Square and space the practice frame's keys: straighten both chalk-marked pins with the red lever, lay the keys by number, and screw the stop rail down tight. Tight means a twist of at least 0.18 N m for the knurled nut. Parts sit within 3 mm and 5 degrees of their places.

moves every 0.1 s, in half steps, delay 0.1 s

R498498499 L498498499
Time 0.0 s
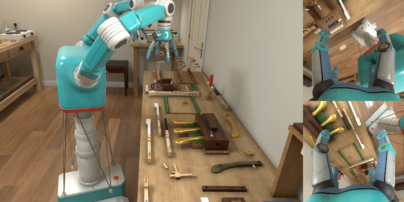C524 R513557526501600500469500595126t500427623i572500623m500572623r428500623e465526477 L478558614499600500530501405126t500573623i573500623m500427623r427500623e433519669

R497492500e508504496 L498492499e509504505
R497478500e522506492 L497478500e523506510
R498462499e529502489 L497462500e530500511
R498450499e529494492 L498450499e528492507
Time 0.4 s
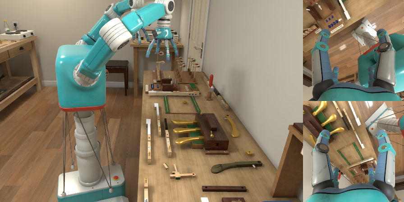C524 R513553526501600500469500595126t500427623i572500623m500572623r428500623e468527476 L478554614499600500530501405126t500573623i573500623m500427623r427500623e437520671

R497446500e527488498 L498446499e524486501
R497450500e526488500 L497452500e520486500
R500462500e524490499 L499462502e519488502
R500478500e514486496 L500476500e521492506
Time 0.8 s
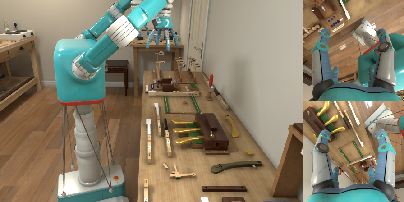C524 R513543526501600500469500595126t500427623i572500623m500572623r428500623e474524476 L478543614499600500530500405126t500573623i573500623m500427623r427500623e442517671

Le515502504
hold
hold
R500494500 L500496500
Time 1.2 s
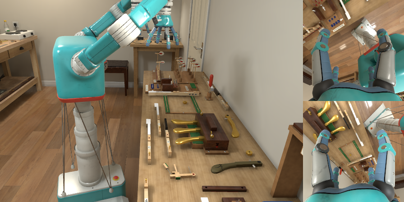C524 R513542526501600500469500595126t500427623i572500623m500572623r428500623e475523475 L478543614499600500530501405126t500573623i573500623m500427623r427500623e444517672

hold
R504502498t500507500i493500500m500493500r507500500 L497500508500492500500t500492500i492500500m500508500r508500500
R515516494500498500500t500512500i488500500m500488500r512500500 L490508525500478500500t500488500i488500500m500512500r512500500e482490529
R527530491500494500500t500511500i489500500m500489500r511500500 L483516548500462500500t500489500i489500500m500511500r511500500e460478550
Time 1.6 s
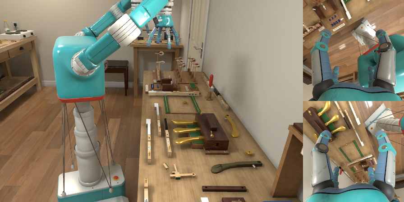C524 R514543526501600500469500595122t500432624i568500624m500568624r432500624e475523475 L478543616499600500535501406122t500568624i568500624m500432624r432500624e443517672

R540542488500492500500t500509499i490500499m500490499r510500499 L477524568498446499500t500491499i489500499m500511499r511500499e445476566
R554554484500492500500t500506500i490500500m500490500r510500500 L470530583498430499500t500494500i489500500m500511500r511500500e438490581
R566566481500492500500t500505500i489500500m500489500r511500500 L463538598500416500500t500495500i489500500m500511500r511500500e434502590
R573574479500490500500t500505500i488500500m500488500r512500500 L457542606500408500500t500495500i488500500m500512500r512500500e425510591
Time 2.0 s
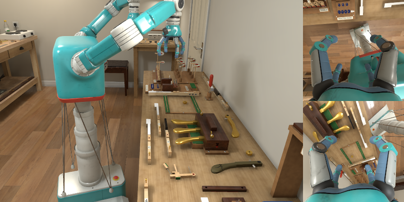C524 R527556522500600500463500593095t500444623i553500623m500553623r447500623e479528475 L471551635500600500579500438094t500556623i552500623m500448623r448500623e429513692

R576578478501488498500t500506500i489500500m500489500r511500500 L453544608500404500500t500494500i488500500m500512500r512500500e415514586
R576580478500488497500t500508500i489500500m500489500r511500500 L449544607499402502500t500492500i488500500m500512500r512500500e410518579
R577580477498488499500t500509500i488500500m500488500r512500500 L444544603500402500500t500491500i488500500m500512500r512500500e405524572
R576576478500488500500t500509500i488500500m500488500r512500500 L439546603500402500500t500491500i488500500m500512500r512500500e401532564
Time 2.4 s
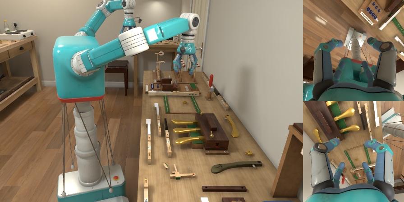C524 R543572518500600500455500589076t500452623i541500623m500541623r459500623e483533477 L462560656500600499600500499075t500548623i540500623m500460623r460500623e414516706

R573574479501490498500t500509500i489500500m500489500r511500500 L438544601500402500500t500491500i488500500m500512500r512500500
R565566480500492497500t500512500i494500500m500494500r506500500 L436544597500402500500t500488500i494500500m500506500r506500500
R554556484498492499500t500512500i496500500m500496500r504500500 L431544594500402500500t500488500i494500500m500506500r506500500
R543542488498492499500t500503499i493500498m500493498r507500498 L427544593500402500500t500488500
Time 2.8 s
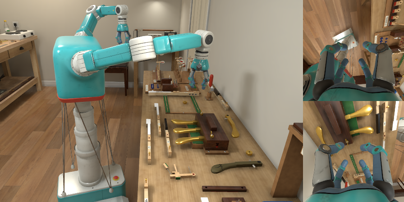C524 R558588513500600500449500586052t500465623i530500624m500530624r470500624e491541483 L448571678501600499574500567050t500535623i528500623m500472623r472500623e391525719

R530530491t500508497i485500495m500485495r515500495 L424544593499402502500t500495498i490500497m500510497r510500497
R518518494501498498500t500502499i498500499m500498499r502500499 L419544589499402502500t500498500i499500500m500501500r501500500
Rt500507498i495500498m500495498r505500498 L417544585502402501500t500495499i494500498m500506498r506500498
Rt500500501i508500502m500508502r492500502 L416544581502404501500t500489497i488500495m500512495r512500495
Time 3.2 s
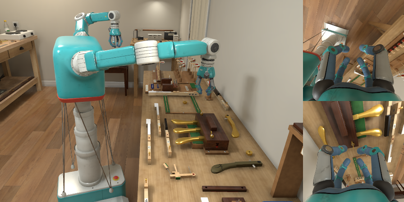C524 R565595512500600500446500584036t500471622i521500621m500521621r479500621e496546489 L431581698501600499508501600037t500527623i523500622m500477622r477500622e366539723

Ri507500502m500507502r493500502 L414544577500406500500t500501500i501500500m500499500r499500500e398564471
Rt500498502 L419540571500414500500t500503501i507500502m500493502r493500502e410558465
L429532558499426502500t500504502
L443524544499442502500e446518465
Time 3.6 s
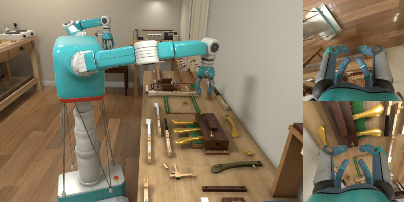C524 R564594512500600500446500584043t500471623i528500623m500528623r472500623e496546488 L413591715501600500443501582034t500525622i522500622m500478622r478500622e344553717

L458516531502458501500e460502471
L474510520502474501500
L490502510
hold
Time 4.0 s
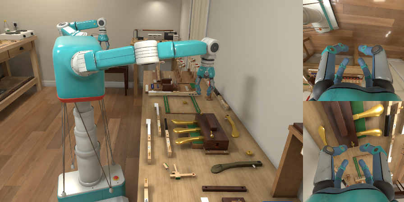C524 R564594512500600500446500584043t500471623i528500623m500528623r472500623e496546488 L405595721500600500422500563037t500525623i525500623m500475623r475500623e335555711

hold
L498498499
L498498499
hold
R498496499 L498496499
R498494499
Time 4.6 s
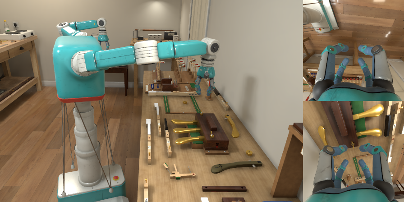C524 R564595512500600500446500584043t500471623i528500623m500528623r472500623e496546488 L405595721500600500423500563037t500525623i525500623m500475623r475500623e335555711

hold
hold
hold
B501500503
B503500512
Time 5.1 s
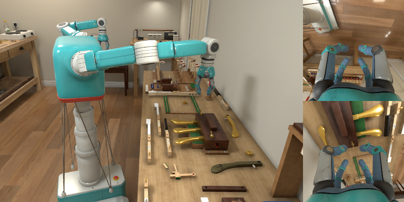C524 R564594512500600500446500584043t500471623i528500623m500528623r472500623e496546488 L405595721500600500423500563037t500525623i525500623m500475623r475500623e334555711

B507500527
R500498503 L497498500 B511501542
B515502554
R502500504 L499500502500498500500 B517503562
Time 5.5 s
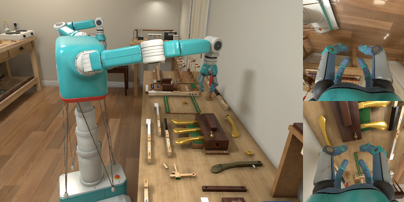C524 R574594528500600500439500579043t500471623i528500623m500528623r472500623e511546502 L396594722500600500417500556037t500525623i525500623m500475623r475500623e325555704

R500498503 B519504566
B520506565
B520508558
L502498501 B519509550
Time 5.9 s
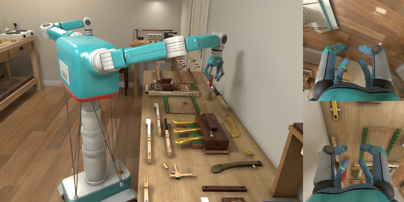C524 R589594568500600500424500565043t500471623i528500623m500528623r472500623e530546525 L375595721500600500407500537037t500525623i525500623m500475623r475500623e311555690

B517511541
R501498496 B515513530
B512515519
L502498501 B509516505
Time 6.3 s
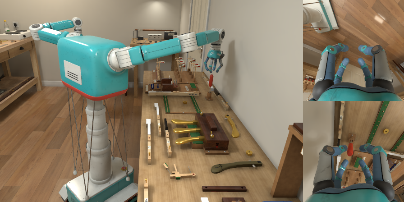C524 R596594606500600500413500549043t500471623i528500623m500528623r472500623e547546554 L357595716500600500402500519037t500525623i525500623m500475623r475500623e300555674

R499496492 L501496498500502500500 B505516496
L498496496
hold
hold
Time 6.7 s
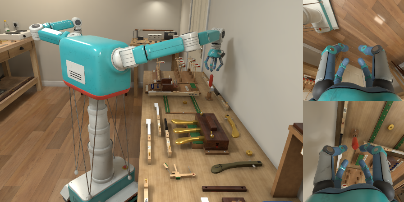C524 R598594609500600500412500548043t500471623i528500623m500528623r472500623e549546556 L358595717500600500402500519037t500525623i525500623m500475623r475500623e301555674

hold
hold
hold
hold
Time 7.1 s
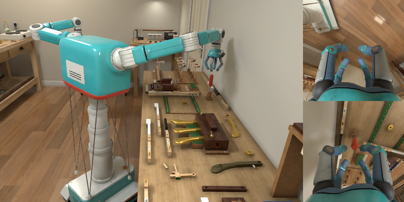C524 R598594609500600500412500548043t500471623i528500623m500528623r472500623e549546556 L358595717500600500402500519037t500525623i525500623m500475623r475500623e301555675

R498478499500498500500 B500500500
R498458499500492500500
R497446500500476500500
R498446496500458500500
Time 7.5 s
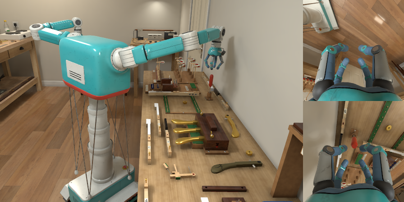C524 R598589609500600500410500544043t500471623i528500623m500528623r472500623e548543557 L358595717500600500402500519037t500525623i525500623m500475623r475500623e301555675

R497476495500442500500
R497514495500438500500
R498538496500456500500
R498544499500478500500
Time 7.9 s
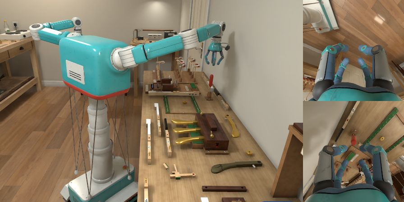C524 R597587608500600500400500504043t500471623i528500623m500528623r472500623e548544555 L358595717500600500402500519037t500525623i525500623m500475623r475500623e301555675

R498538499
R498526499500498500500
R498514499
R498502499
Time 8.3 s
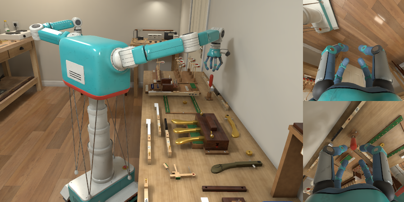C524 R597595608500600500400500498043t500471623i528500623m500528623r472500623e549547554 L358595717500600500402500519037t500525623i525500623m500475623r475500623e301555675

hold
hold
R501512498
R501526498
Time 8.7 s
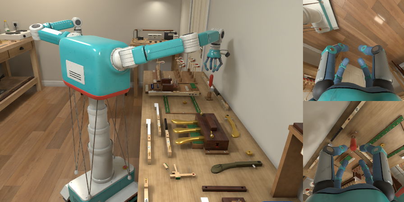C524 R597595608500600500400500498043t500471623i528500623m500528623r472500623e549547554 L358595717500600500402500519037t500525623i525500623m500475623r475500623e301555675

R501538498
R501544498
R498546499
R498544499
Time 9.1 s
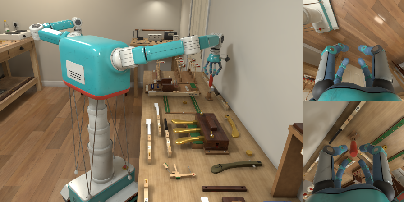C524 R597603608500600500400500498043t500471623i528500623m500528623r472500623e550550554 L358595717500600500402500519037t500525623i525500623m500475623r475500623e301555675

R498544499
R498542499
R498542499
R498542499
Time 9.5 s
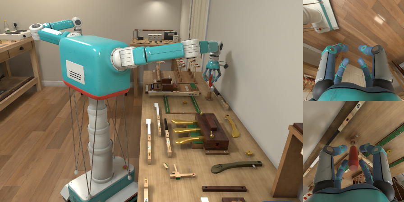C524 R597613608500600500400500498043t500471623i528500623m500528623r472500623e551554553 L358595717500600500402500519037t500525623i525500623m500475623r475500623e301555675

R500536500
R500526500
hold
R498500499
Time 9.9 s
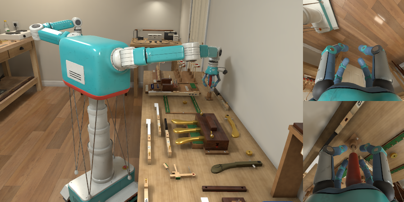C524 R597622608500600500400500498043t500471623i528500623m500528623r472500623e551558553 L358595717500600500402500519037t500525623i525500623m500475623r475500623e301555675

hold
hold
R500498500t500505500i496500500m500496500r504500500
R500500500t500512500i489500500m500489500r511500500
Rt500512500i488500500m500488500r512500500
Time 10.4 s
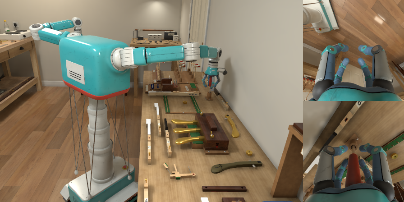C524 R597622608500600500400500498035t500476623i525500623m500525623r475500623e551558553 L358595717500600500402500519037t500525623i525500623m500475623r475500623e301555675

Rt500506500i489500500m500489500r511500500
Rt500505500i495500500m500495500r505500500
Rt500503499i497500499m500497499r503500499
Rt500508496i491500495m500491495r509500495
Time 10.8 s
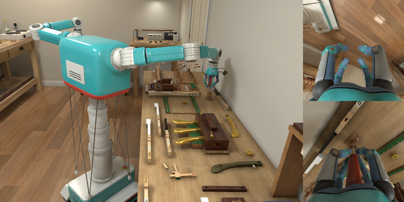C524 R597622608500600500400500498018t500484623i516500623m500516623r484500623e551558554 L358595717500600500402500519037t500525623i525500623m500475623r475500623e301555675

R498494499t500503499i496500499m500496499r504500499
R498480499t500505498i492500497m500493497r507500497
R498460499t500507496i488500494m500488494r511500494
R498440499t500507496i489500494m500489494r511500494
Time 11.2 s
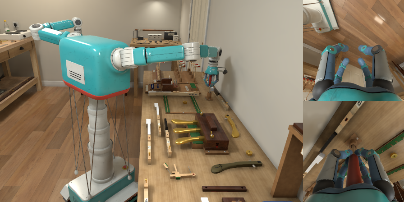C524 R597619608500600500400500498011t500488622i512500622m500512622r488500622e551557553 L358595717500600500402500519037t500525623i525500623m500475623r475500623e301555675

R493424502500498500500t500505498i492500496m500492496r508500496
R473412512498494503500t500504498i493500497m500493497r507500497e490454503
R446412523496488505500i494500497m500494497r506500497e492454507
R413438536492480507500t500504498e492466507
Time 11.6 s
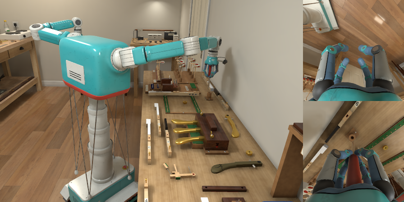C524 R591601611498600499400498493011t500488622i512500622m500512622r488500622e549548553 L358595717500600500402500519037t500525623i525500623m500475623r475500623e301555675

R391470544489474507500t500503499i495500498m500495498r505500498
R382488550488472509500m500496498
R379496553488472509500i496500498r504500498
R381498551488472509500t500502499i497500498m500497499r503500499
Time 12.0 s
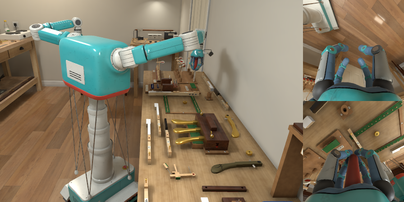C524 R566597622494599489404492473011t500488622i512500622m500512622r488500622e548544558 L358595717500600500402500519037t500525623i525500623m500475623r475500623e301555675

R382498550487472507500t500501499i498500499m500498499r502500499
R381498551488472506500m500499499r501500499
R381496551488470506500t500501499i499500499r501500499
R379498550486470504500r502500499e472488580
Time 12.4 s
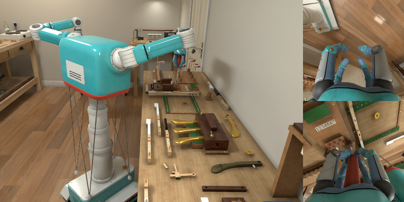C524 R543598631494598479412485456012t500487622i513500622m500513622r487500622e546543568 L358595717500600500402500519037t500525623i525500623m500475623r475500623e301555675

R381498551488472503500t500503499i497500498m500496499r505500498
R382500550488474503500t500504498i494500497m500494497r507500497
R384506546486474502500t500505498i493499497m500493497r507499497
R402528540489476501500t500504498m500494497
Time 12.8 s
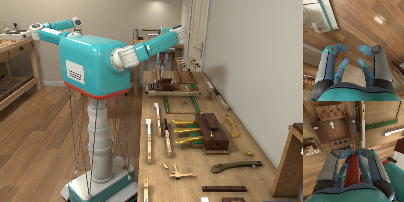C524 R517598642497595468423478440011t500487622i512500622m500512622r488500622e539542587 L358595717500600500402500519037t500525623i525500623m500475623r475500623e301555675

R425552530492482501500i495499498m500496498r505499497
R460560515t500503498i496499498
R486556504500498500500t500502499i497499499m500497499r504499498
R497544500i497499499r504499499
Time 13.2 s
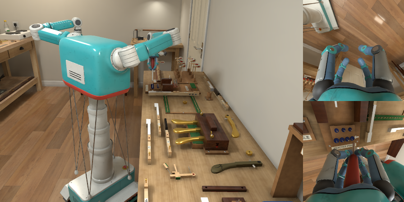C524 R503609648501593463430474433011t500487622i512500622m500512622r488500622e531547602 L358595717500600500402500519037t500525623i525500623m500475623r475500623e301555675

R500528500i497499499r504499499
R501512498i497499498r504499498
R500502497i497499499m500498499r503499498
Rt500501499i498499499m500499499r502499498
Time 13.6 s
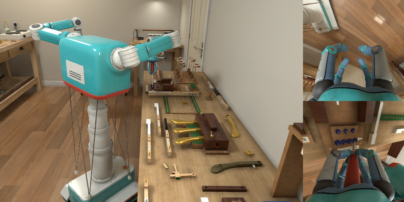C524 R503615648501593463430474433011t500487622i512500622m500512622r488500622e531551603 L358595717500600500402500519037t500525623i525500623m500475623r475500623e301555675

Ri498499499r502499499
Rt500504499i495499498m500496498r505499498
R500494497504498501500t500511494i485499491m500485491r516499491
R501490493507498501500t500518489i475499483m500475483r526499482
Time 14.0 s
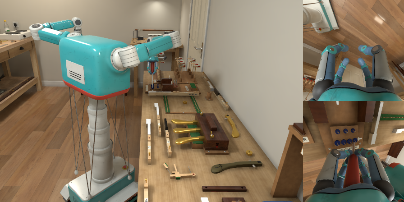C524 R503615648501593464431475432010t500488622i511500622m500511622r488500622e532551602 L358595717500600500402500519037t500525623i525500623m500475623r475500623e301555675

R502488491507500501500t500521485i472499478m500472478r529499477
R500488490507500501500t500520486i473499479m500473479r528499478
R500488490508500499500i473499479r528499478
R500494490506500499500i473499479r528499478
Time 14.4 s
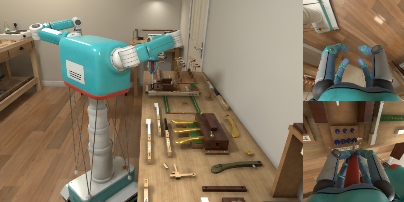C524 R504613646501595470431479431007t500489621i510500621m500510621r490500621e534549598 L358595717500600500402500519037t500525623i525500623m500475623r475500623e301555675

R502502491504500501500i473499479r528499478
R501508493
R499508494
R499508494i473499479r528499478
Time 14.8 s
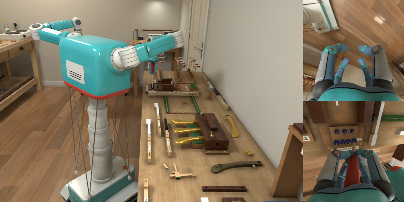C524 R504615645501596472431480430007t500489621i510500621m500510621r490500621e535549596 L358595717500600500402500519037t500525623i525500623m500475623r475500623e301555675

R499508494i473499479r528499478
R499508494i473499479r528499478
R498508496i473499479m500474480r528499478
R498508496i473499479r528499478
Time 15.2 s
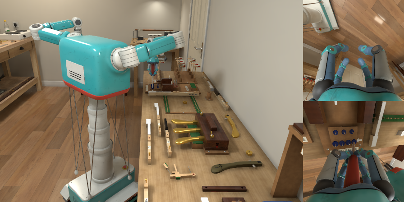C524 R504617644501596472431480430007t500489621i510500621m500510621r490500621e536551596 L358595717500600500402500519037t500525623i525500623m500475623r475500623e301555675

R498506496i473499479r528499478
R500504497i473498479r528499478
Ri473498479r528498478
Ri473498479r528498478
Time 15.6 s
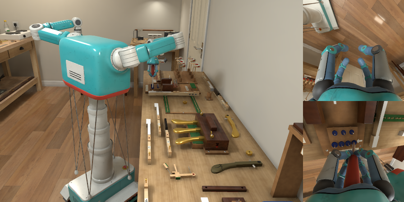C524 R504619643501596471431480430007t500489621i510500621m500510621r490500621e536552596 L358595717500600500402500519037t500525623i525500623m500475623r475500623e301555675

Ri473498479r528498478
Ri473498479r528498478
R500496497503500500500i473498479r528498478
R498496496i473498479r528498478
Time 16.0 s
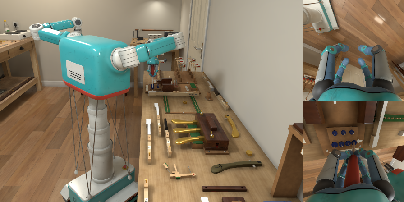C524 R504619643501596472431480430007t500489621i510500621m500510621r490500621e536552596 L358595717500600500402500519037t500525623i525500623m500475623r475500623e301555675

R498494493507500501500i473498479m499474480r528498478
R499494489513500500500i473498479m499474480r528498477
R500494484516500500500i473498479m499474480r528498477
R499494482517500501500i473498479m499474480r528498477
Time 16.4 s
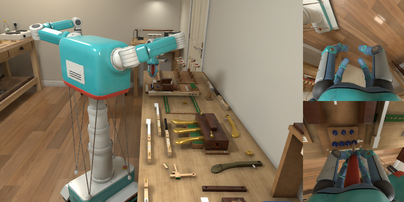C524 R504618642501598479431486429007t500489621i510500621m500510621r490500621e538551593 L358595717500600500402500519037t500525623i525500623m500475623r475500623e301555675

R499494479519500502500i473498479m499474480r528498477
R500494477522500502500i473498479m499474480r528498477
R499494476524500501500i473498479m499474480r528498477
R499496476523500503500i473498479m499474480r528498477
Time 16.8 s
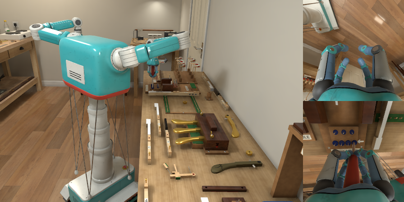C524 R504618638501600496431498427007t500489621i510500621m500510621r490500621e543549582 L358595717500600500402500519037t500525623i525500623m500475623r475500623e301555675

R500496477520500503500i473498479m499474480r528498477
R499498479517502501500i473498479m499474480r528498477
R498498483514500501500i473498479m499474480r528498477
R498498486512500501500i473498479r528498477
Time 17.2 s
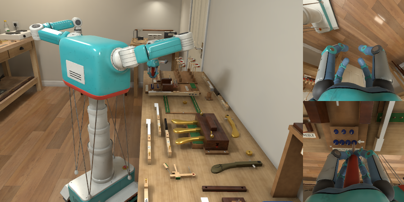C524 R504618636501600507431506428007t500489621i510500621m500510621r490500621e546549576 L358595717500600500402500519037t500525623i525500623m500475623r475500623e301555675

Ri473498479r528498477
Ri473498479r528498477
R500498497499500502500i473498479m499474481r528498477
R499496502493500502500i473498479m499474481r528498477
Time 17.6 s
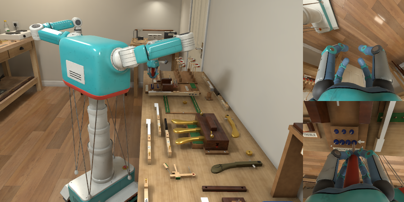C524 R504618635501599510431508428007t500489621i510500621m500510621r490500621e547549573 L358595717500600500402500519037t500525623i525500623m500475623r475500623e301555675

R498496506490500500500i473497479m499474481r528498477
R498496506490500500500i473497479m499475480r528497477
R499492504492500501500i473497479m499474480r528497477
R499488502i473497479m499474480r528497477
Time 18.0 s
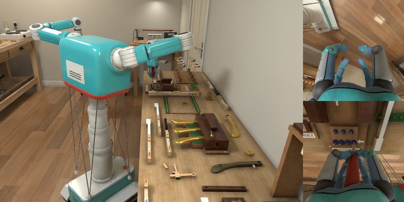C524 R504617636501600504431503428007t500489621i510500621m500510621r490500621e546549576 L358595717500600500402500519037t500525623i525500623m500475623r475500623e301555675

R498482499i473497479m499474480r528497477
R498478499i473497479m499474480r528497477e496484499
R498476499i473497479m499474480r528497477
R498476499i473497479m499474480r528497477
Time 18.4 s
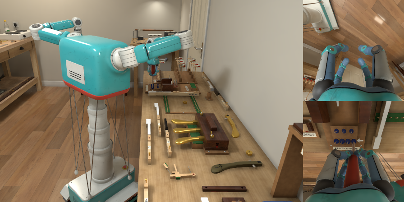C524 R504613636500600503431502428007t500489621i510500621m500510621r490500621e545546577 L358595717500600500402500519037t500525623i525500623m500475623r475500623e301555675

R500478500i473497479m499474480r528497477
R500482500i473497479m499474480r528497477
Ri473497479m499474480r528497477
R500494500i473497479m499474481r528497477
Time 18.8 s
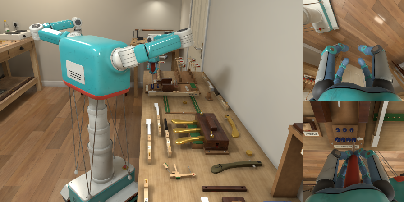C524 R504610636500600503431502428007t500489621i510500621m500510621r490500621e544544576 L358595717500600500402500519037t500525623i525500623m500475623r475500623e301555675

Ri473497479m499474481r528497477
Ri473497479m499475481r528497477
R498498499i473497479m499474481r528497477
Ri473497479m499474481r528497477
